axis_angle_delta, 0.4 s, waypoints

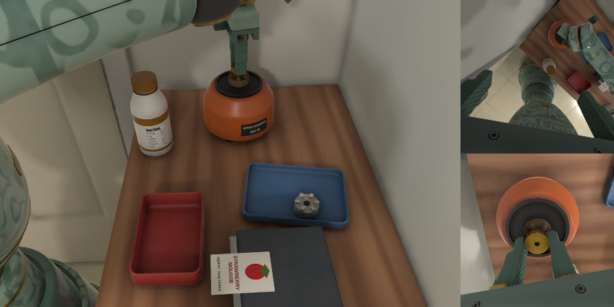R 565 5 945, 1 0 -100, -35 -94 0, 28. L 484 134 1420, 7 0 -100, 0 -100 0, 110. Camera 205 -538 1339, 38 61 -69, 84 -54 -1

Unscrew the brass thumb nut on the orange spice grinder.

right position: 0.0 0.0 0.1; rotation: -0.07 0.88 0.47 0.6; gripper: 2.2
left position: 0.0 0.0 0.0
